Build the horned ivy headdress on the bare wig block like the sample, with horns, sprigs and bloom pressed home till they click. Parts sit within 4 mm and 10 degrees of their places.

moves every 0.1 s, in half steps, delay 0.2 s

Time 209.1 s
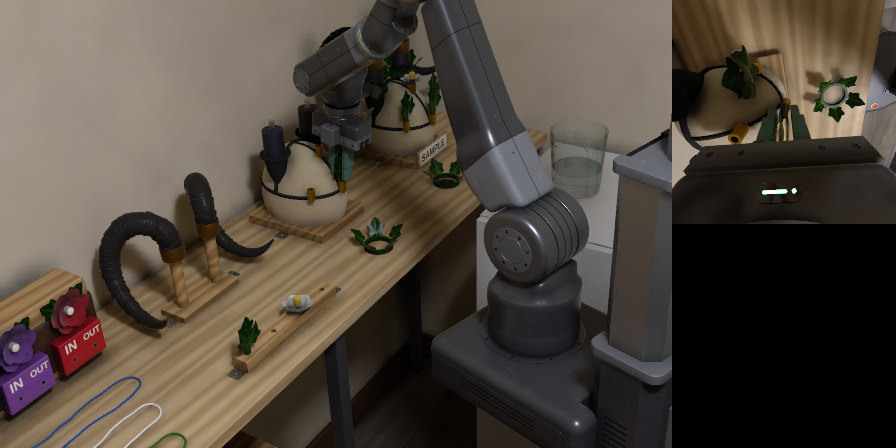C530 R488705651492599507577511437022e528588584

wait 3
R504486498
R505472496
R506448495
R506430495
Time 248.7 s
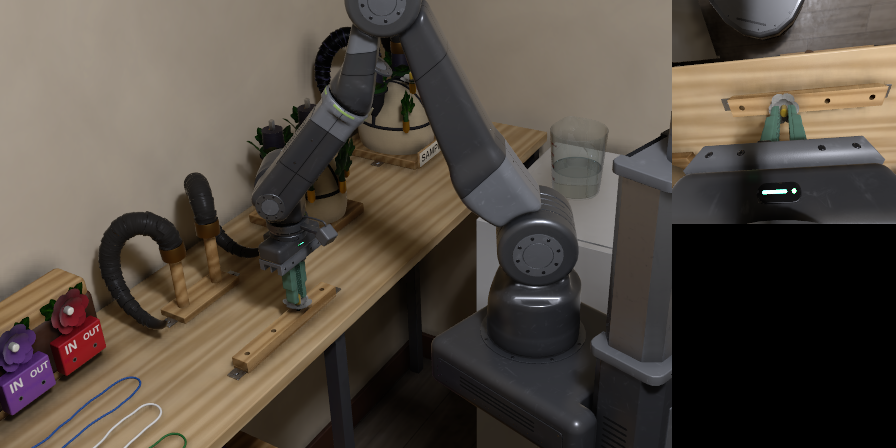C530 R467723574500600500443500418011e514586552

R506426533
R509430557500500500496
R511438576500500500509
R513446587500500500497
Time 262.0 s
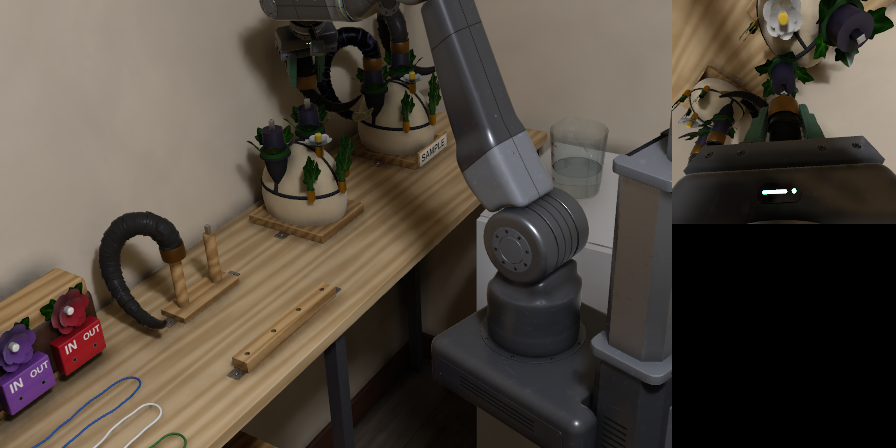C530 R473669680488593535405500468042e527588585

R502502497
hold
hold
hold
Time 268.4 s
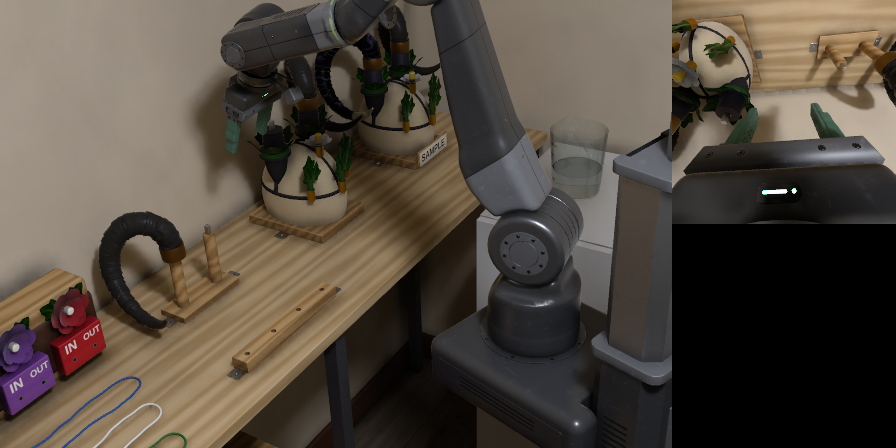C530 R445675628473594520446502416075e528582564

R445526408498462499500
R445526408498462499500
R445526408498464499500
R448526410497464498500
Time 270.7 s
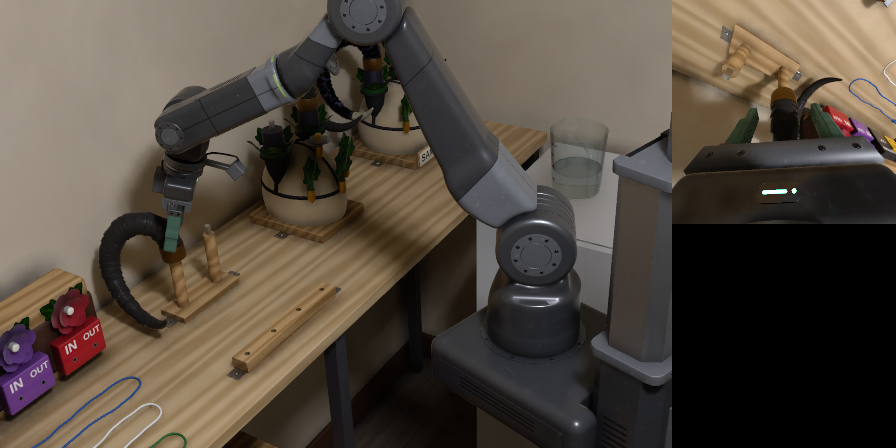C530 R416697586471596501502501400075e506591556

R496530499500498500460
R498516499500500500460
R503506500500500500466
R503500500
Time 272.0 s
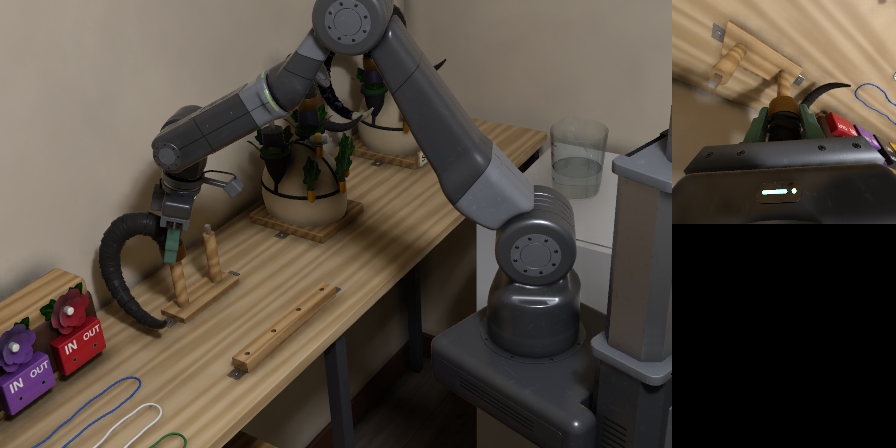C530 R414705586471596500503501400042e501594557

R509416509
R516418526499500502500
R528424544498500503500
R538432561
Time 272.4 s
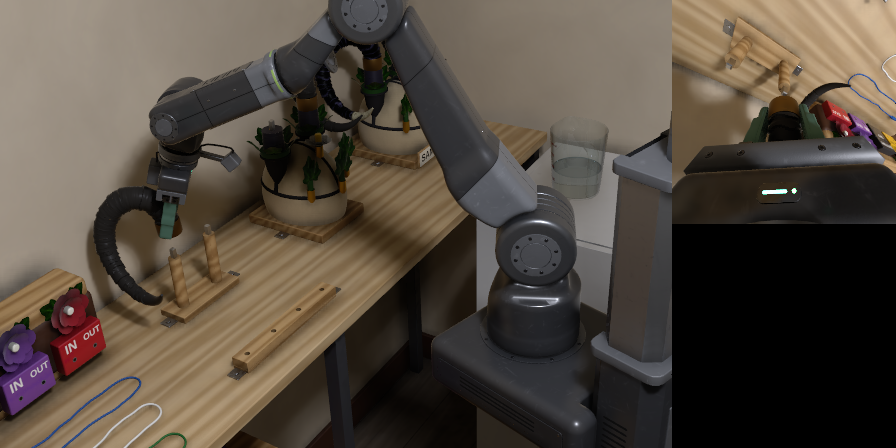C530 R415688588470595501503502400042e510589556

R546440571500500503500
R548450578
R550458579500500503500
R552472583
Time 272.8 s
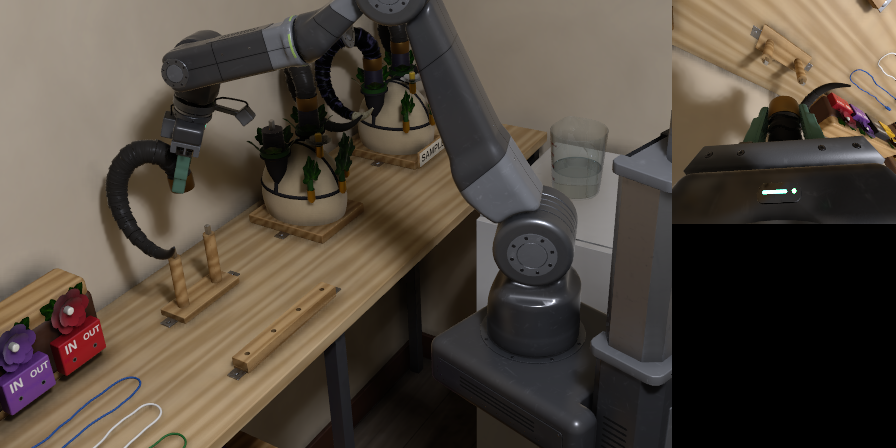C530 R423674602468595500503501400042e519585561

R554484587500502503500
R553492588
R555494589499500502500
R555494589499500504500
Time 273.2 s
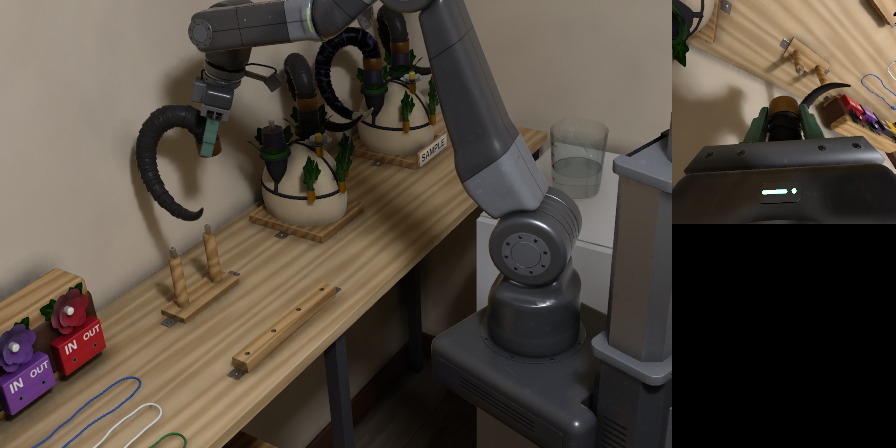C530 R433669618466594500503501400042e523583565

R556494588
R554494587500500503500
R552494585
R546502574499500502500
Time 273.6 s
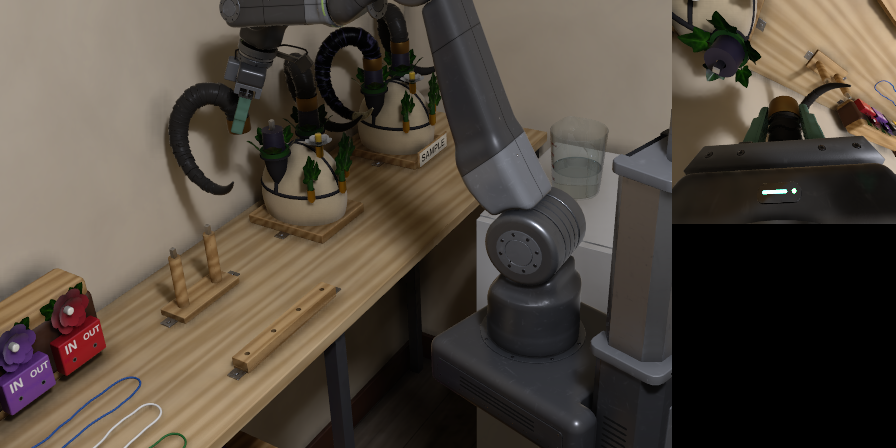C530 R446668640464593499503500400042e527585575

R538510558500500503500
R522516535
R511514515
hold
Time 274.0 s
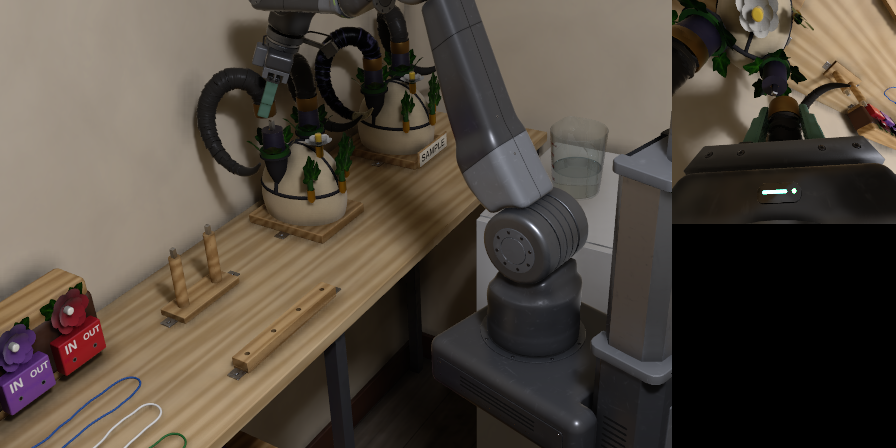C530 R455669655462593499503500400042e527587582

R503502500
hold
hold
hold
hold
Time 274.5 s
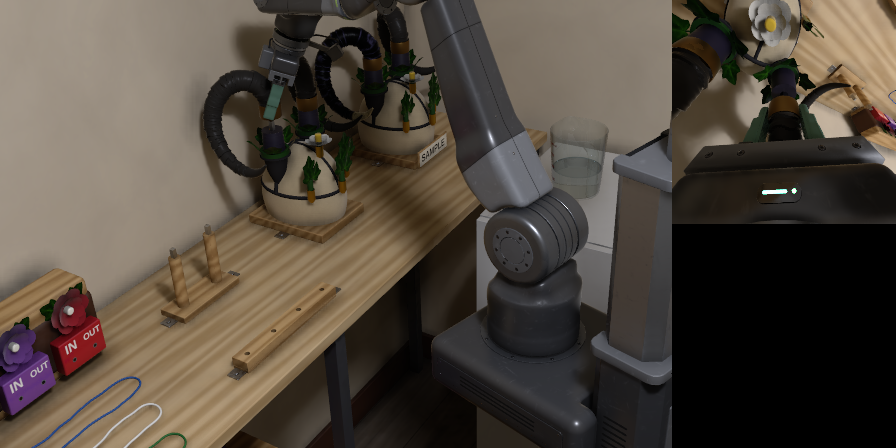C530 R456671656463593499503500400042e527587583

R501498496
hold
hold
R501500498
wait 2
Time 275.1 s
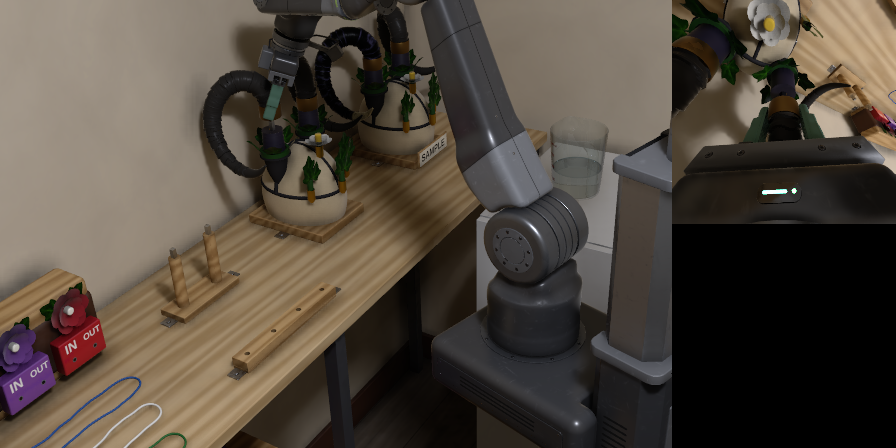C530 R456671655463593499503500400042e527587582

hold
R501502498
R501506498
R501510498
R501510498
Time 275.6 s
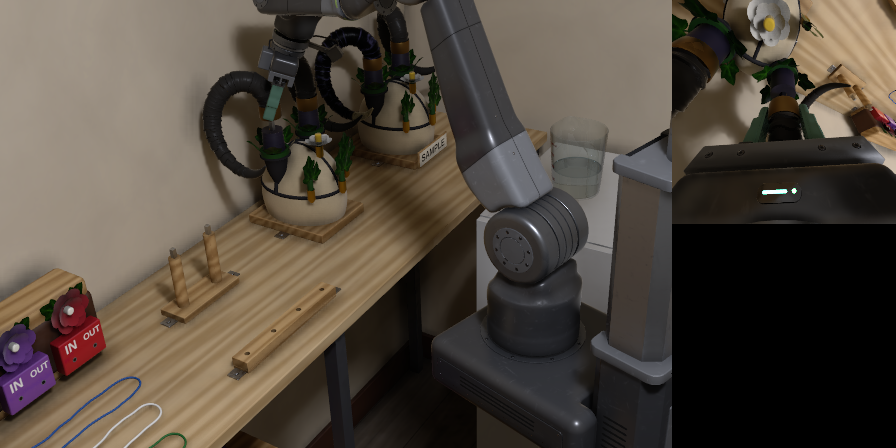C530 R456672655463593499503500400042e527587583

R501508498
R501510498
R501510498
R501508498
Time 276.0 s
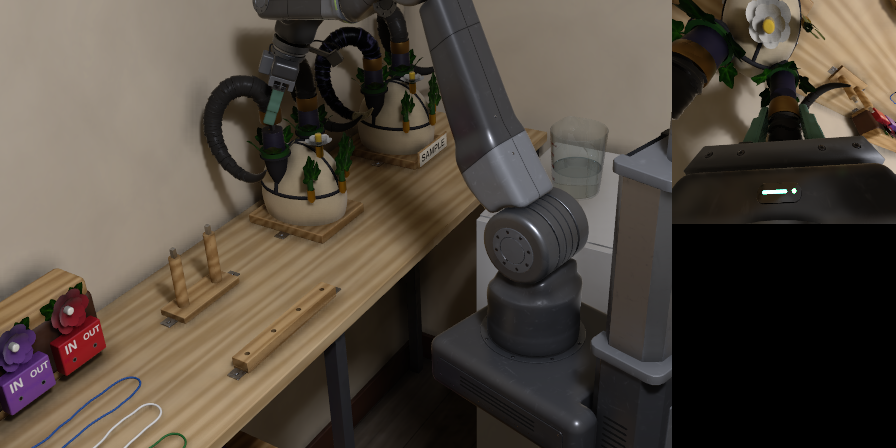C530 R456674655463593499503500400042e527587583

R501508498
R501510498
R501510498
R501508498
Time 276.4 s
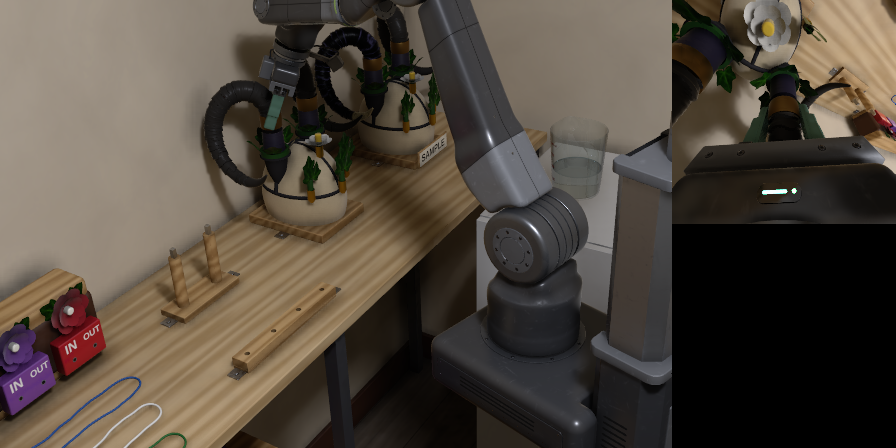C530 R456676655463593499503500400042e526588584

R501510498
R501516498
R501520498
R501524498
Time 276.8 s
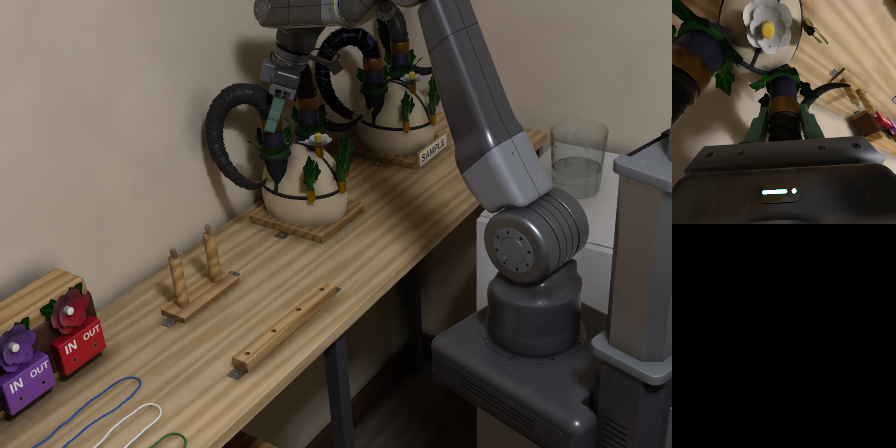C530 R456678655462593499503500400042e526588584

R501530498
R501534498
R501538498
R499502502500500500500
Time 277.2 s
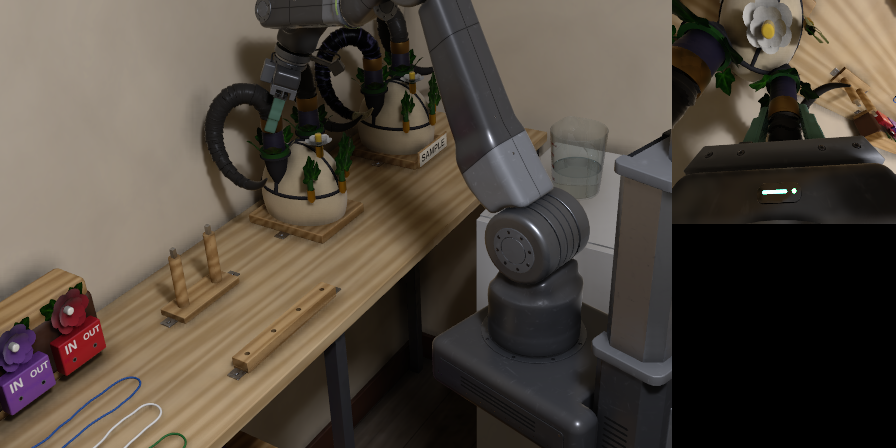C530 R456678655461592500503501400042e526588584

R500500500500500497500
hold
R500500500500500500500
hold
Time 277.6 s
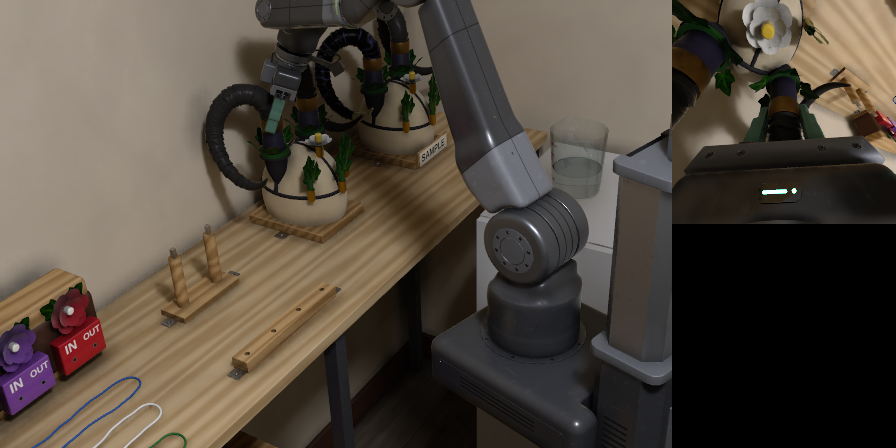C530 R456678655462592499503500400042e526588584

hold
R501498498
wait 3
R501498498500500500524
hold
R501500498
hold
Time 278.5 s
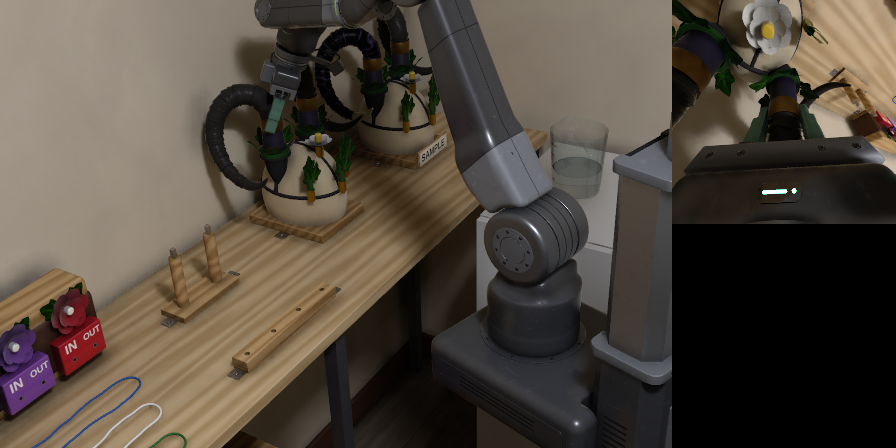C530 R456678655462592499503500400042e526588584

hold
hold
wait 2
R506490499
R511478498
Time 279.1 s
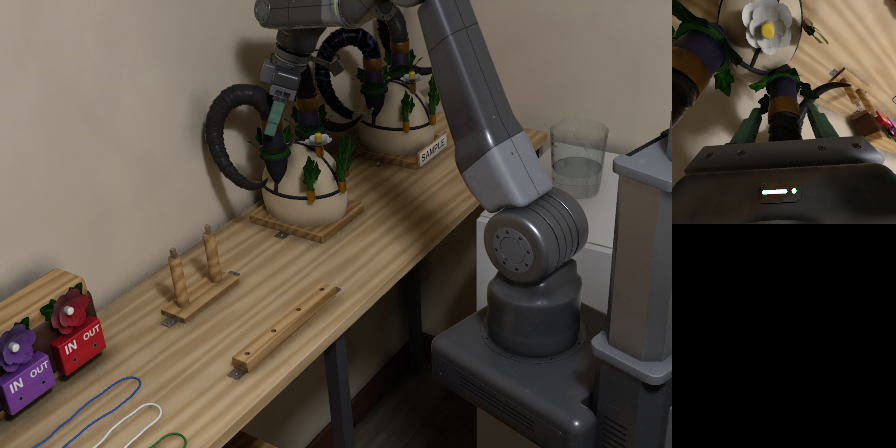C530 R456678655462593499503500400066e526588584

R519458497
R529444496
R544442487
R556446476
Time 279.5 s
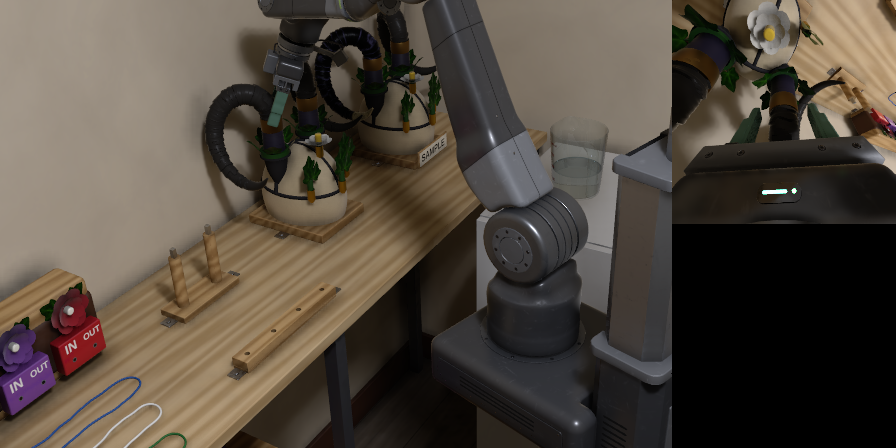C530 R460670655462592499503500400066e530586581

R567452464
R574460457
R574466457
R567470459
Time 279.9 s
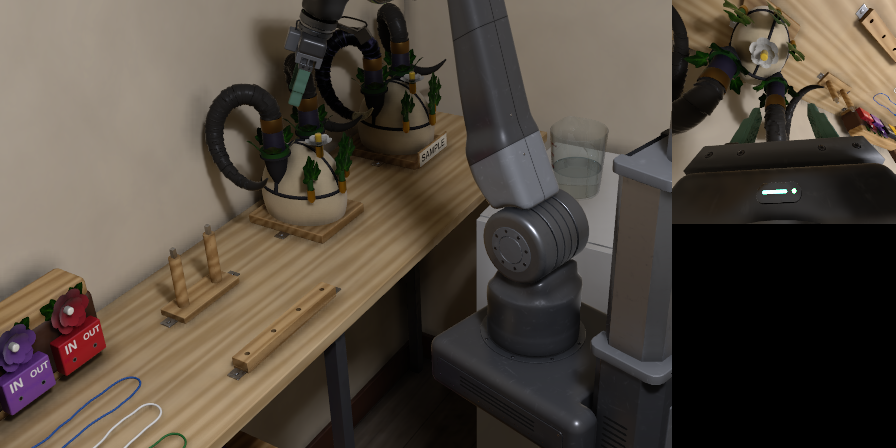C530 R473660648462592499503500400066e541579571

R549478471
R531488480
R513494492
R504498498
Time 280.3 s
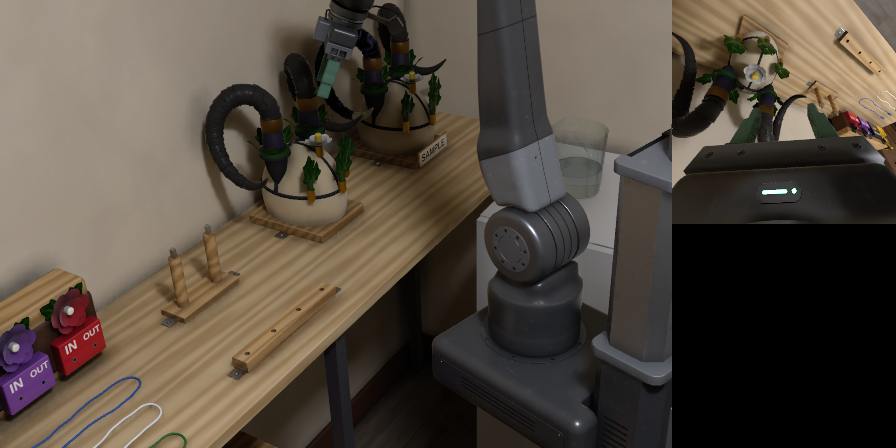C530 R484655641462592499503500400066e550576563

hold
hold
hold
hold
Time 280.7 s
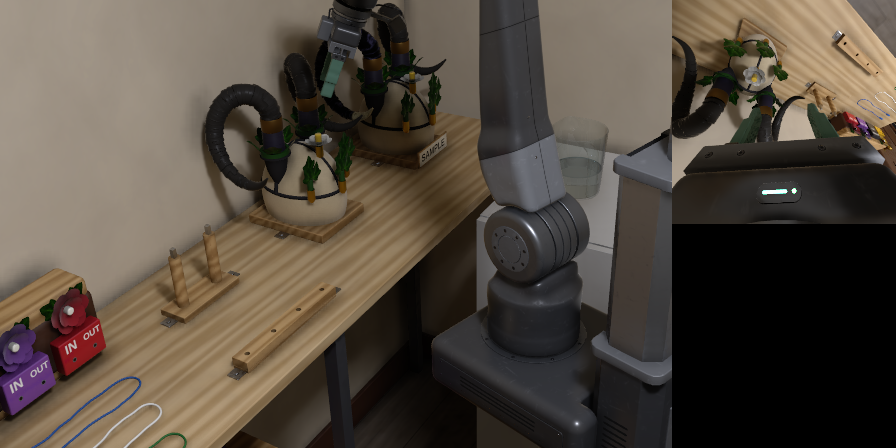C530 R485655641462592499503500400066e550576563

hold
hold
hold
hold
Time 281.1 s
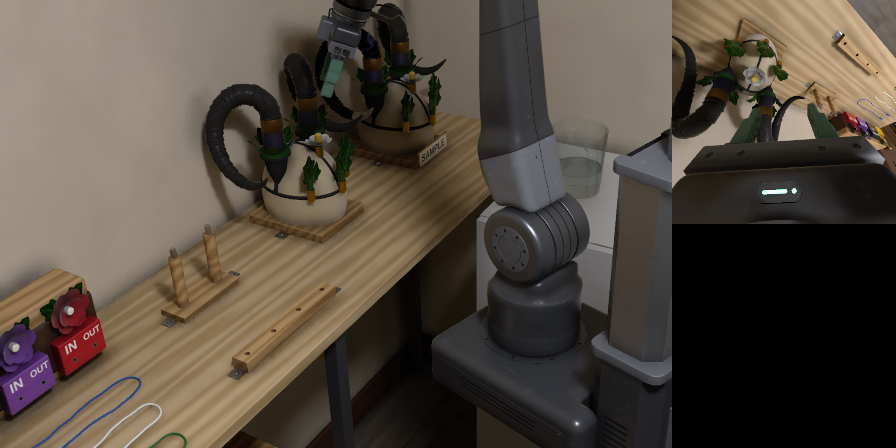C530 R485655641462592499503500400066e550576563

hold
hold
hold
hold
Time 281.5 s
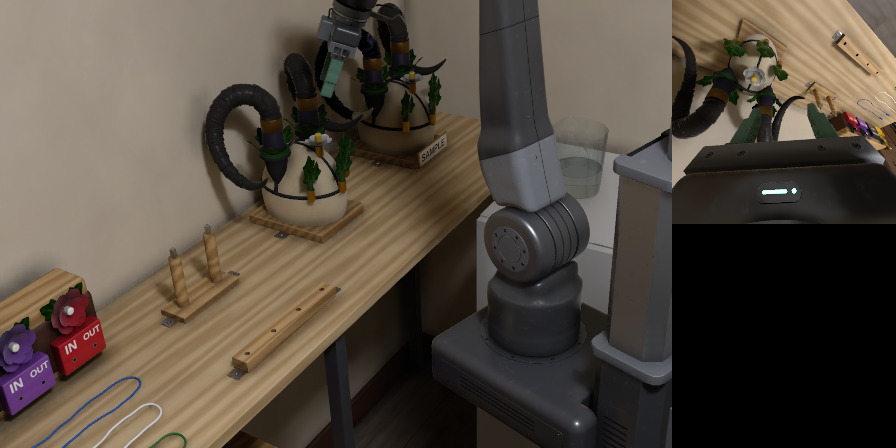C530 R485655641462592499503500400066e550576563

done
